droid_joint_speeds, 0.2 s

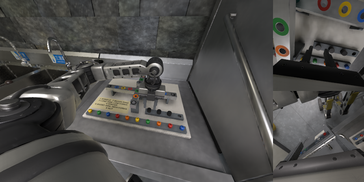R joints 154 75 -101 131 -41 115 -115, 212 -279 297, 0 0 -100, -1 100 0, 110. L joints 73 53 -71 116 -97 99 89, 394 209 69, 0 -1 -100, 47 -88 0, 38. Torso joints 302. Base. Head 40 38. Camera 106 55 417, 60 51 -62, 64 -77 0

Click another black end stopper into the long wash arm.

[0.01, 0.02, 0.01, 0.01, 0.01, 0.02, 0.02, 0.00, 0.01, -0.05, -0.01, -0.02, -0.01, 0.01, -0.01, 0.66, 0.000, 0.000, 0.000, 0.00, 0.00, 0.00]
